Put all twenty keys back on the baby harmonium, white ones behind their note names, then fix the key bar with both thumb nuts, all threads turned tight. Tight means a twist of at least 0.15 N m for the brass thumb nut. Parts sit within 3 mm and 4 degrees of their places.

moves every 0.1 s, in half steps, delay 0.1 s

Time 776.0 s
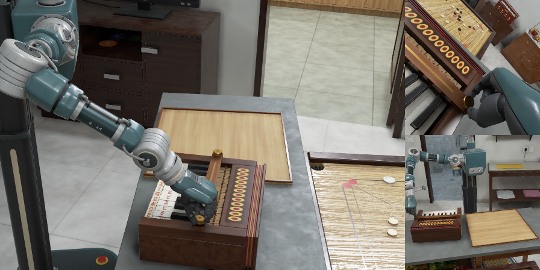C530 R503705516501600502600499506005t508535623i516566625m507545570r490542561l478541556e407615519

hold
Rt501497500i500502500
hold
Ri501500500r500500501
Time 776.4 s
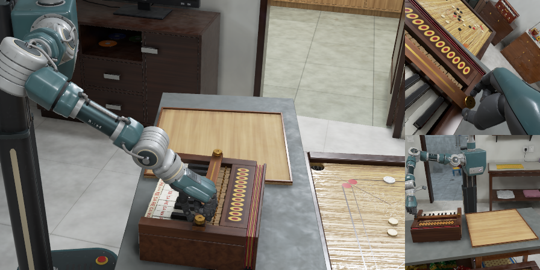C530 R503705516501600502600499505014t516529624i515571626m507545570r490542561l478541556e407615519

Ri499500500
Rt500498500i500498500m500499503r500498503l500499503
Rt499497500m499499504r500498504l501498503
Rl501499503
hold
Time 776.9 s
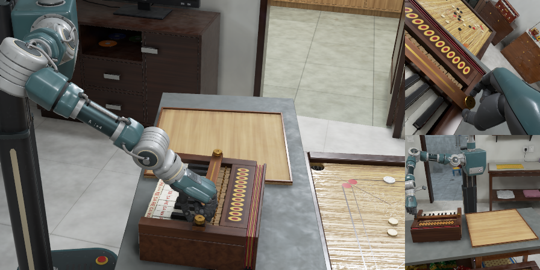C530 R503705516501600502600499505015t515526624i515569626m506543573r490540565l479539558e408615519

Ri500499500m500500501r500500501l500500501
hold
R498498502
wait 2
Rt500501500i500497500
Rt500504500i500494500
hold
Rt500504500i500499499
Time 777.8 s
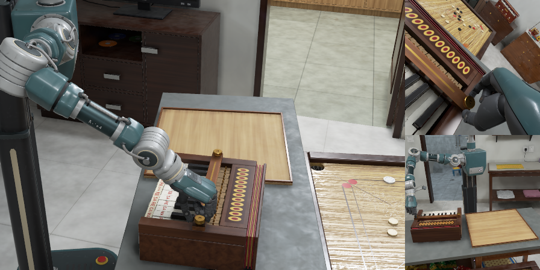C530 R503705516501600502600499505012t515528624i515567626m506543574r490540566l479539560e408615519

Rt500504500i500500499
hold
Rt500503500
R498498502t500499500
Rt501509497i502489497m500500499r500500499l500500499
Rt502521492i503477492m500500497r500500497l501500497
Rt504532486i506467486
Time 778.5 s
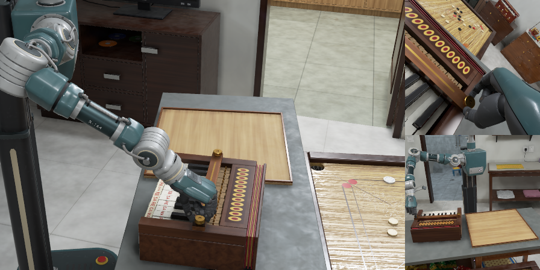C530 R503705516501600502600499505007t515533624i515566625m506544573r490540565l479539559e408615519

Rm500500497r500500497l501501497
Ri506470487m500500497r500500497l501500497
Rm500500497
Rm500500497r500500497l500500498
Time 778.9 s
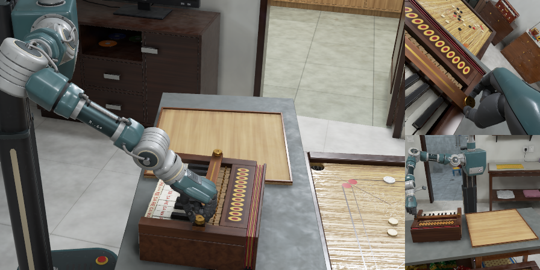C530 R503705516501600502600499505006t515533624i515565625m506544569r490540561l479539555e408615519

hold
R496498501498514500500m500500497r500501497l500500498
R498496500498530500500
R498496502498536500500m500500497r500501498l500501498
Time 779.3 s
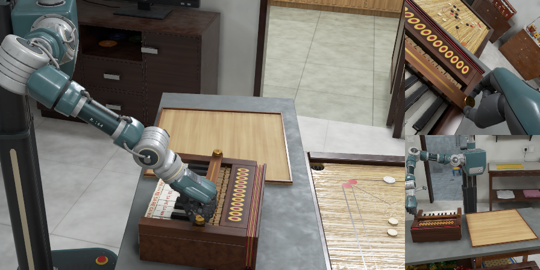C530 R503705516501600501600499495006t514533624i515565625m506544566r490541558l479539553e410610521

R498496502500534500500e540450522
R498498502500532500500m500501498r499501499e515484508
R498498500500528498500
R498496498500522498500t510530486m500501499r499501499l500501499
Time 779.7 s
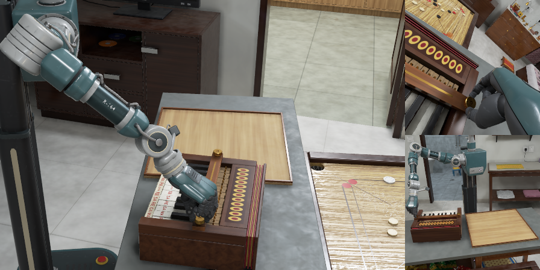C530 R503705517501600502596500473006t509534623i515565625m506544563r490542557l478540552e414605523

R498496498500518500500
R498496498498516500500
R495496497498516500500t513531486r500501499
R495496497500516500500
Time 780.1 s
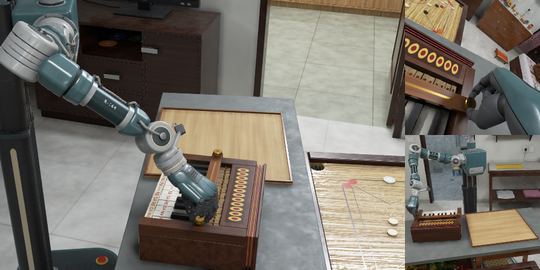C530 R503705517501600502593500463006t508533623i515564625m506545563r490542556l478541551e412608522

R495496497500516500500t515532486i505472488
R496498503500496500500
hold
hold
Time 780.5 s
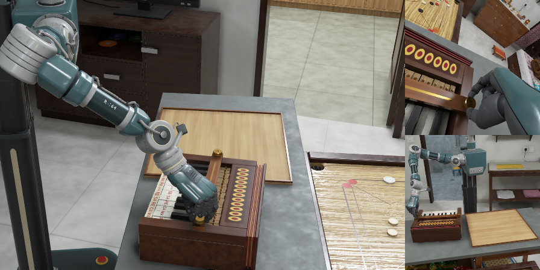C530 R503705517501600502593500463006t510533623i518564625m506545563r490543556l478541551e412608522

Rt515531485
hold
R496498503500506500500
R496498503500516500500
R498498502500526500500t516531485i502471487
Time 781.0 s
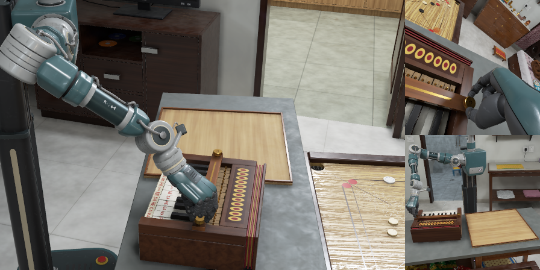C530 R503705517501600502591500459006t510534623i519564625m506545563r490543556l478541551e412609521

R498498502498530500500
R497498505498526500500t518532485
R496498503500514500500
hold
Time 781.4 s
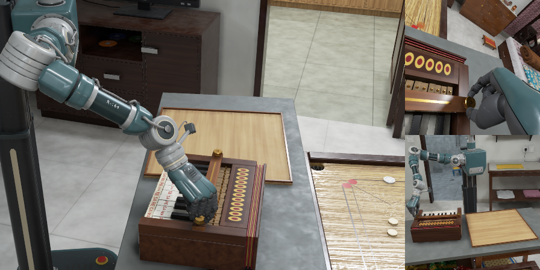C530 R503705517501600502584500445006t509534623i519564625m506545563r490543556l478541551e412612520

Rt520532484
hold
R498498502500498500500t512519494i500482494
R498498502500486500500t501502500i500498500
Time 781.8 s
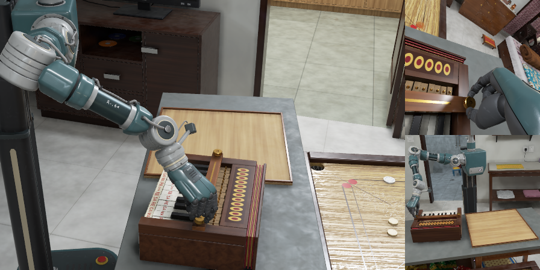C530 R503705517501600502584500446006t509533623i519564625m506545563r490543556l478541551e412611520

R498498502500476500500t500499500i500501500
R496498503498474500500t500499500i500502500
R496498503500472500500t501499500i500502500
R496496503500472500500t501498500i501502500
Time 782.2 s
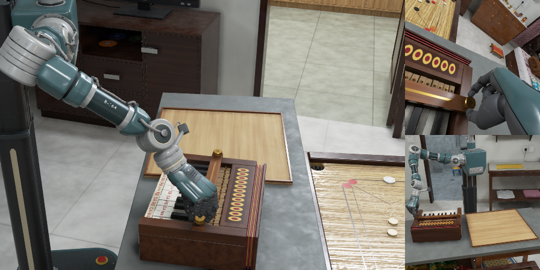C530 R503705517501600502593500463010t508531623i519567625m506545563r490543556l478541551e412608522

R498488502500472500500t503488500i500509500m500499504r500499502l500499501
R499476504500472500500t504483500i498514500m500498507r500498506l501498505
R499458504500478498500t504481501i497519500m500498508r500499505l500499504
R493436505500488498500t503486501i497513500m500500506r500499503l501498504
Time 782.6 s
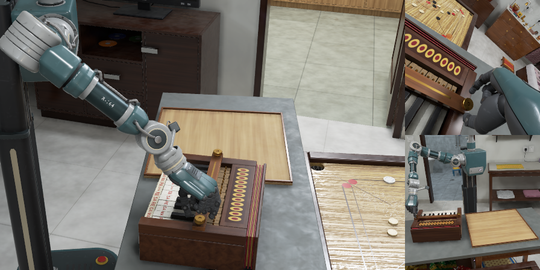C530 R503700517501600502598499481031t512516624i517581626m506543569r490541560l478540554e414601525

R478424514500494500500i498506500m500501504r500500502l501499504
R452424528500492500500i499499500m500501503r500500502l501500504
R428434543500486500500t501499500r500500502
R415448549500482500500r500500502l500500502
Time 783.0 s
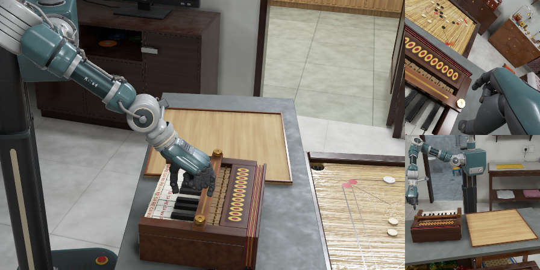C530 R495685521501600502599499488042t514508625i515586626m506544574r490541563l479539559e400592528

R415462549500484500500r500500502
R426472543500486500500r500500502
R439476535500488502500
R454482526500490502500r500499501
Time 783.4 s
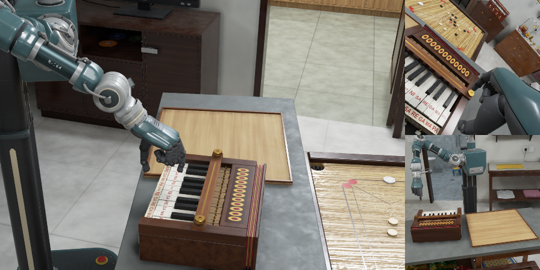C530 R479678530502600501600498499042t515508625i515585626m506544574r490541565l478539560e382590533

R469488519500494502500
R486494513
hold
hold
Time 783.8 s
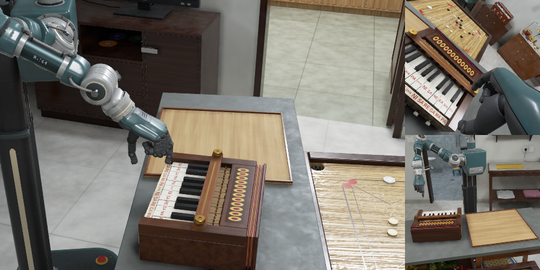C530 R474676532501600501600499502042t515508625i515585626m506544574r490540566l478539560e377590534

hold
R500500502
hold
R502500502
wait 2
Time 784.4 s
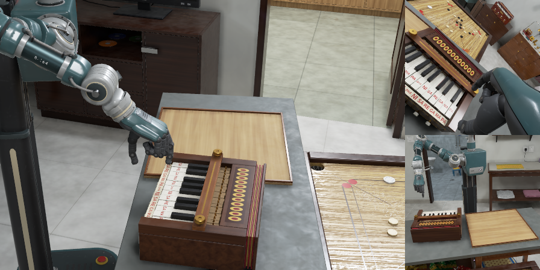C530 R475676532501600502600499501042t515508625i515585626m506544574r490540566l478539560e377591534

R500500502
hold
hold
hold
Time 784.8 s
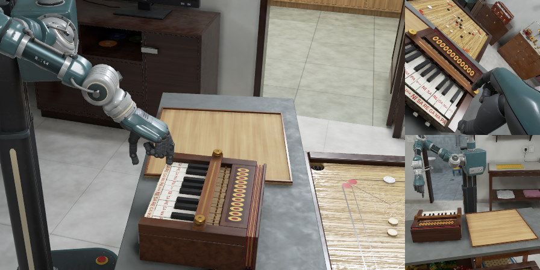C530 R475676532501600501600499501042t515508625i515585626m506544574r490540566l478539560e377591534

hold
hold
hold
hold
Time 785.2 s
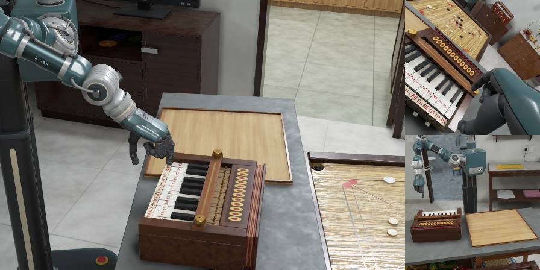C530 R475676532501600501600499501042t515508625i515585626m506544574r490540566l478539560e377591534

done
